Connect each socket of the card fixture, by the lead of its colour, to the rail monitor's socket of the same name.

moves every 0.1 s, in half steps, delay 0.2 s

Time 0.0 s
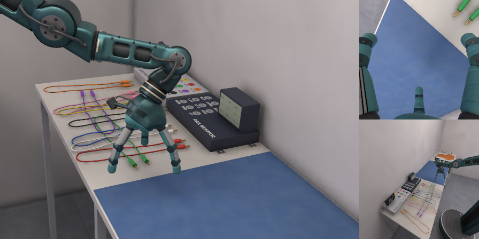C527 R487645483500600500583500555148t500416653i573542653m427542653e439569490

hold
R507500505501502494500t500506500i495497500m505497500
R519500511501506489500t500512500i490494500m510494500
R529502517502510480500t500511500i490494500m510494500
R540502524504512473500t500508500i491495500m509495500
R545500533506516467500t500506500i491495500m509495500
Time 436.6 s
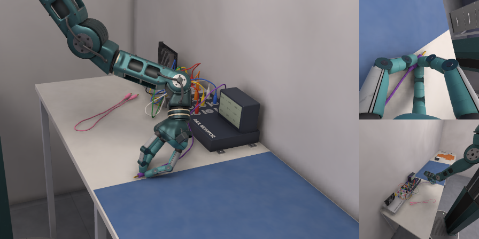C527 R487667503444571457420465548004t500487651i505503648m488507652e445594544

R499480502500500496500t500504498i501500501m507496497
R500478504499500490500t500502499i503502502m503498498
R495480504499504480500i504502502m502498499
R496484502499506476500
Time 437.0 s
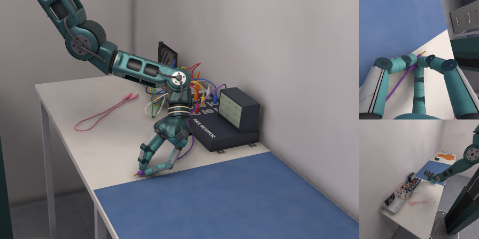C527 R487664504445572457419467548004t500487652i504502648m489507652e440597544

R497492501501504484500
R500498500
R500500500
hold
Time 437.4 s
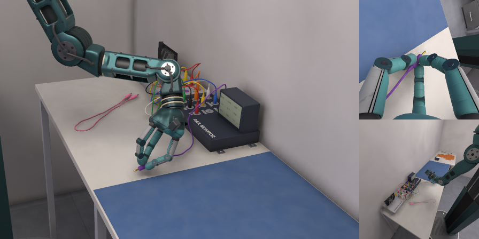C527 R486661504454579459417478551007t500486652i507504650m488507652e434600545

R499498502499502497500
R498492503504510483500
R497482505508520469500
R496476507511528462500
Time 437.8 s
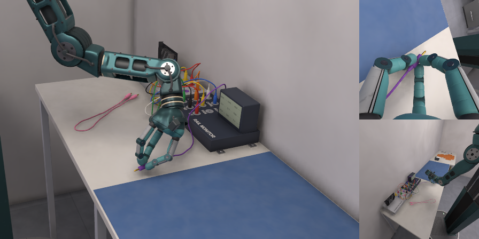C527 R486661504454579459417478551008t500486652i508504650m488507652e433601545

R497476508514530459500
R500478512518534457500
R499478513523538458500
R499478516526540460500
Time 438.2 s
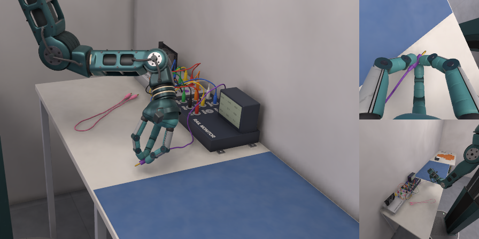C527 R486657506471592473424495565008t500486652i508504650m488507652e425604545

R502480518527540462500
R504486519529542466500
R506490520532542469500
R506492523534542470500
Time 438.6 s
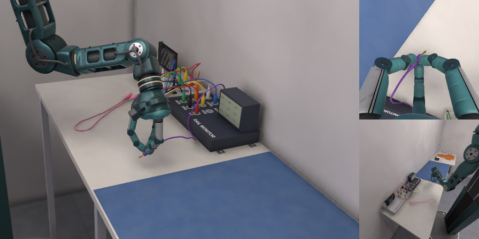C527 R487652511499600498449501586008t500486652i508504650m488507652e415606544

R508492524535544472500
R508494524536544478500
R510496525539544480500
R510498525541544481500
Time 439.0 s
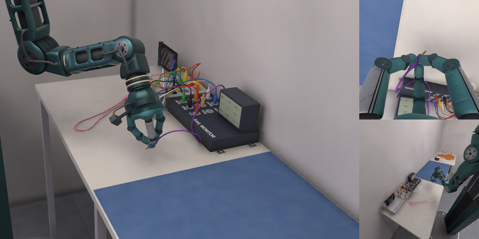C527 R490650516524595520478486596008t500486652i508504650m488507652e411607545

R510496525540546483500
R510494525540546486500
R511496526541544488500
R511498526541544491500
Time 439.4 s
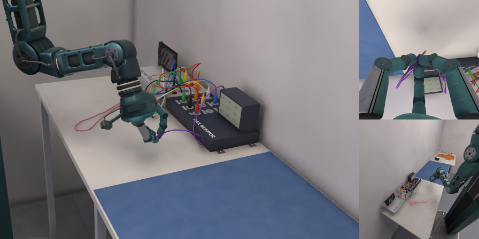C527 R493649522546582534506459591008t500486652i508504650m488507652e408608545

R513496528542546494500
R515496529543546497500
R516498527543544499500
R516500527544544502500
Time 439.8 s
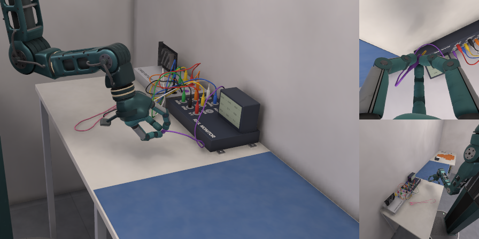C527 R496648528563567539530432567008t500486652i508504650m488507652e405608546

R518500528544544505500
R519502529545542508500m502497499
R522502529546542511500m502497499
R523502527545542515500m503497498
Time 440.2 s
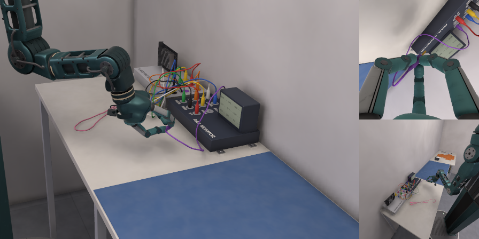C527 R500648534575556536548417529008t500486652i508504650m488507652e406608546

R525502528543540518500t500503499m504496498
R526502529542538523500t500504498i499499499m504496497
R528504530542536527500t500505498i498499499m505495497
R531506530539532528500t500506498i497498499m506495497
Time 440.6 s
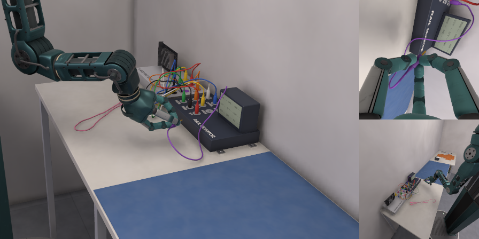C527 R505648541578554530560422485007t500486652i508504650m488507652e410607545

R532506528535530530500t500506497i497498498m506495496
R531506525530524531500t500507497i497498498m508494496
R534508522526520529500m508494496
R535510520520514525500t500505498i499500501m506495497
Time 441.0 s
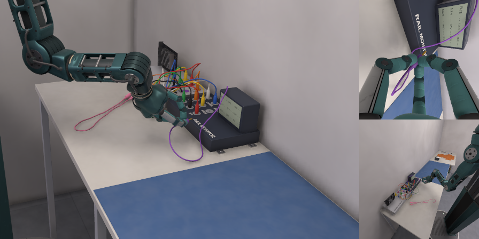C527 R511650546574561528566441453005t500487652i505503649m488507652e417606543

R533512519513508520500t500503499i503502502m503496498
R528516516507504512500t500502499m502497499
R523518512m502497499
R513518509m502497499
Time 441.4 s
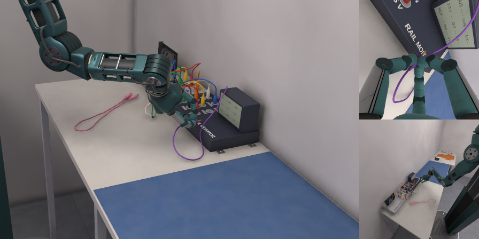C527 R518652551564571530570464438005t500487652i505503649m489507652e431601540

R507516504m503496498
R502512501502500497500t500503499m503496498
R500508500503500492500t500502499m502497498
R497508501504500491500t500501500m501499500
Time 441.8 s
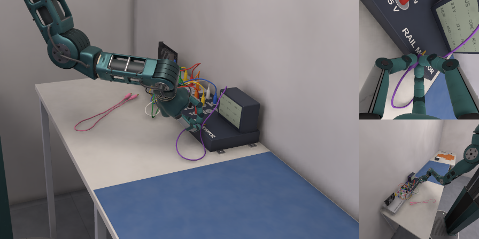C527 R521656553564571531569464437006t500487652i507504650m488507653e433600541

R498508499504500491500t500499500m499500500
R498510499505500492500t500498500i501501500m498501500
R498512499504500493500t500498500i502501500m498501500
R498512499503500495500t500498500i503502500m497501500
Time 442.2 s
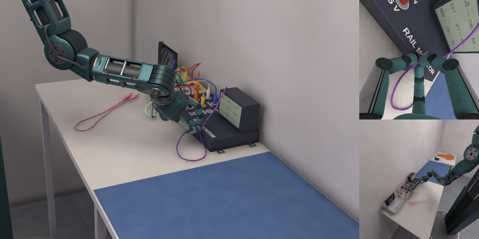C527 R521657553568566532567462437007t500487652i507504650m488507653e431601540

R498510499
Rt500499500
R499504502500500500500
R500502500i497498499
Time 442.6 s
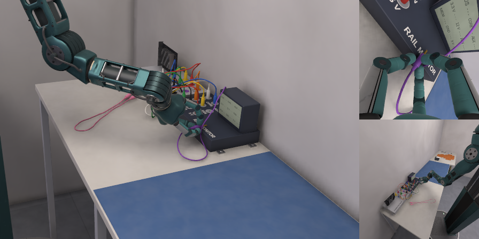C527 R521658553571562534565461436014t500484652i512507650m486508652e429602540

R500502500
hold
Ri496498499
hold
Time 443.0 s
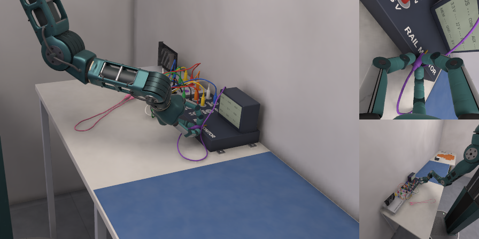C527 R521658553571561534565460435015t500483652i512507651m485509652e429602540

Ri496498499
Rt500503500i502501501m503499500
Rt500504500i503502501m504498500
Rt500504500m504498500
Rt500505500i502501501m504498500
Rt500503499i497498499m504497498
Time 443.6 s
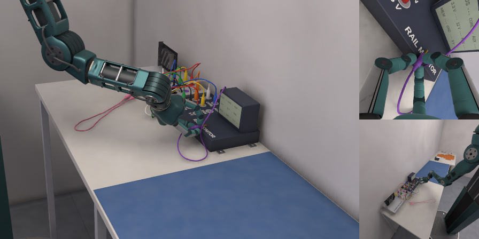C527 R520659553571562534565461435013t500487652i514508652m487507653e429602540

Rt500508496i489494495m511494493
Rt500509494i487492493m513492491
Rm512493492
Rt500510494i487492492m513492492
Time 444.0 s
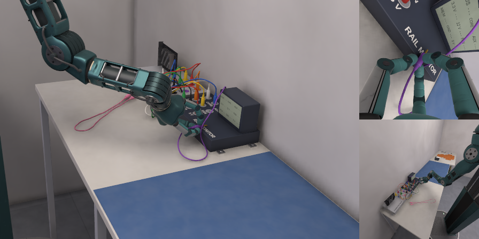C527 R521658553571561534565460436010t500488652i513508652m489506652e429602540

Rt500511494i485491491m515492491
R500500500t500513493i484490490m516491490
hold
R499498502
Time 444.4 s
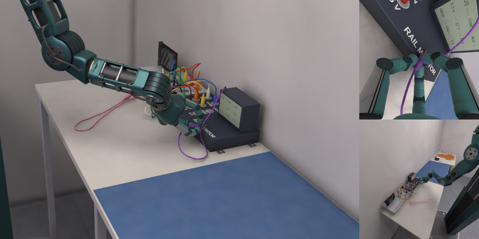C527 R521658553571561534565460436008t500489651i512507651m490506651e429602540

R499492502i485491491
R497484501t500510495i488493493m514492492
R490470501t500508496i492495496m511493494
R479458503498500496500
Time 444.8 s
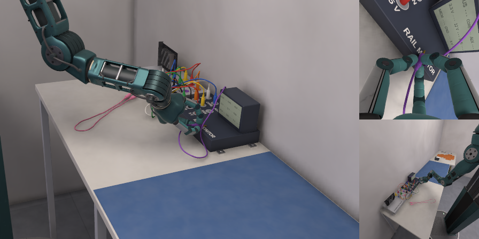C527 R520657553571562534566461436007t500489651i511506650m489506651e429602540

R468444508493496486500i492495495
R461434515485490471500t500509495i490494494m512492492
R454432530474476455500t500511494i489493493m514491491
R451438547463464443500t500512494i487492492m515490490
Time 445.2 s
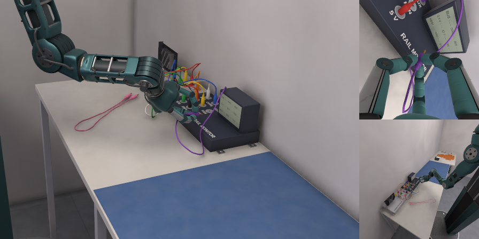C527 R516647554574558533564454439008t500488651i511506651m489506652e422604542

R455448559457456441500t500513493i486492491m516489489
R459458564455450445500m516489489
R464466563453446448500t500511494i488493493m514490491
R469472559452446450500t500508496i492495495m510492494
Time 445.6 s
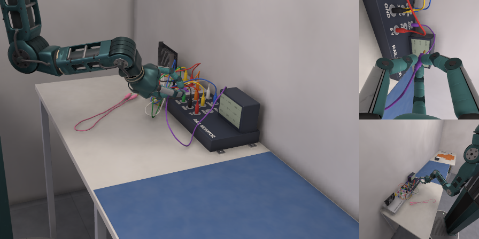C527 R505633566582534545547414479007t500489651i511506650m490506651e402608549

R475474557451446451500i492495495m510492494
R477476557451444454500i492495495m510492494
R486480558450444456500t500509495i491494494m511491493
R496488557448444455500i492494495m510491493
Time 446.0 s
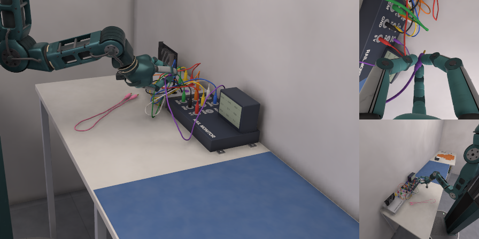C527 R499627578573527563517404521008t500488651i511506650m489506652e396608550

R506494557447444456500t500509496m510491494
R513498556448444459500t500510495i490493494m511490492
R517498559447444461500t500512494i488492493m513489491
R517500559445444460500t500513493i486491492m515488490
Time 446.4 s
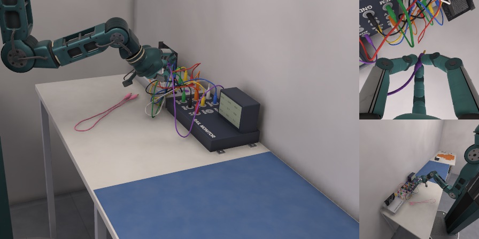C527 R498625591552534578471421554008t500488652i511506650m489506652e399608550

R519500560443446459500i487491492m515488490
R521498559445446457500i487491491m515488490
R526498562445448460500i487491491m514488490
R532498564442448460500t500513493i485491491m517490489
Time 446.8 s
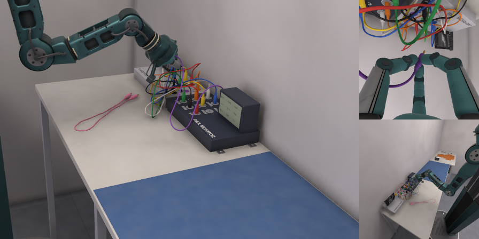C527 R502625604532555577428461558007t500488651i511506651m490506651e409608552

R543498566440450461500
R549508565439450465500
R541540551437454476500
R529570533442462486500
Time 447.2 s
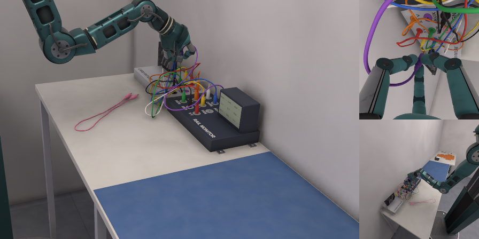C527 R511627619524580556404510527007t500488651i510506651m490506651e424603563

R515580514464478493500
R503576502487492499500
R498562496
R498542496
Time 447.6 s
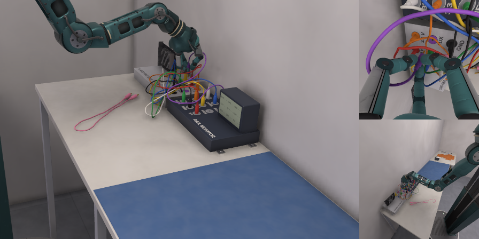C527 R515640623521591535402521504007t500488651i510506651m490506651e430600569

R499522497t500509495i490494494m512493493
hold
hold
hold
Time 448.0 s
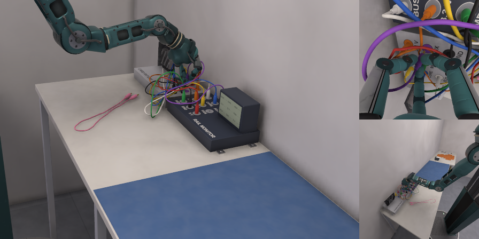C527 R515648622520591535402520504007t500488651i511506651m490506651e429600569

R497502501501498503500t500511494i488493492m515492491
R494506501501498506500t500515492i483490489m519489487
R496508502m520489487
R499510502t500515492
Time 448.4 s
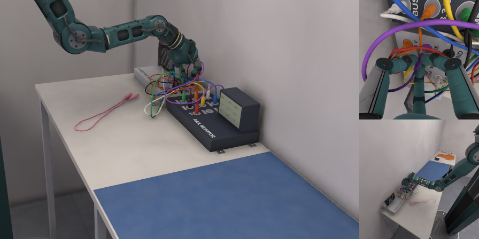C527 R514648622519592536402519503007t500488651i510506651m490506651e429600569

R499510502
R500508500
R500510500
R500510500
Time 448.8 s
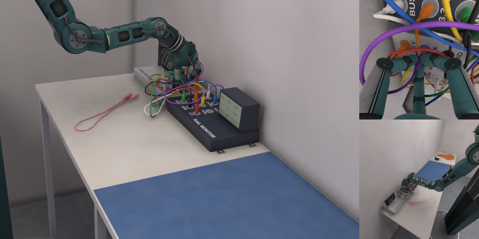C527 R514650623518592536402518503007t500489651i510506651m490506651e430600569

R500510500
R500510500
R500514500t500518490i480489486m522487484
R499516502t500520489i478487484m525486482
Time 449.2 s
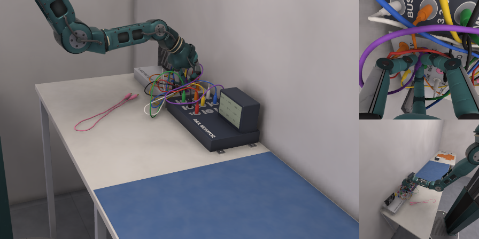C527 R514652623518592536402518503007t500489651i510506650m490506651e430600569

R499516502t500522487i475486481m527484479
R500516500
R499518502
R499520502
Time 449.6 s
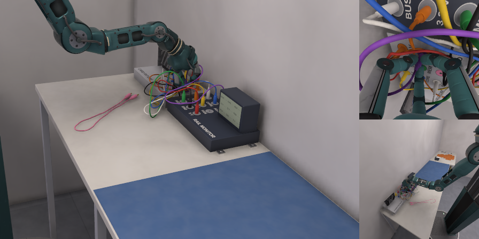C527 R514654622518591536402518503006t500489651i510506650m490506651e430600569

R501524503
R501528503
R501526503
R499528502
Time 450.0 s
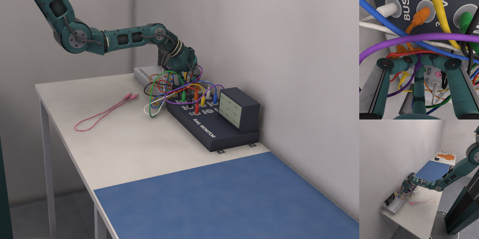C527 R514655622519591536402519503006t500489651i510506650m490506651e430600569

hold
hold
R499514502499500502500t500521487
R499502502500500500500t500515491i482490488m520488486
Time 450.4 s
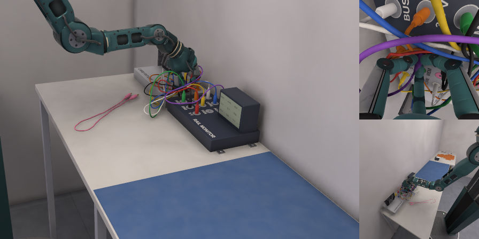C527 R514655622519591536402519503006t500489651i510506650m490506651e430600569

R499500502t500502497i496498497m505497496
R498500499t500493501i506503502m495503501
R497496498t500492501i507504502m493504501
R496490495t500492502i508504503m493504502
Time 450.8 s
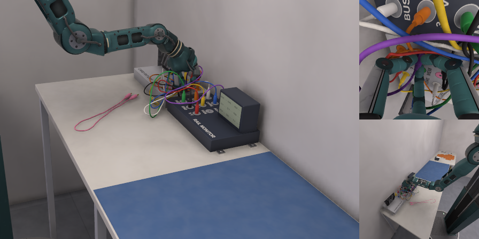C527 R514655623519591536402519503008t500487651i511506650m489506651e429600569

R498476496t500494501i506504502m494503501
R499460497t500496501i505503502
R500438500m499501500
R494420501i501501500m501499500
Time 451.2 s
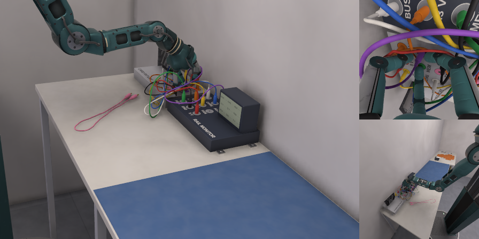C527 R514651622519591536402519503025t500479653i518510653m482511653e428601568

R480402501507504500500t500501500i498499499m502499500
R463396498518510502500t500502499i496498498m502499499
R447418497540522516500t500509496i488493495m510494495
R438450496559536531500t500502500i499499500m501500500
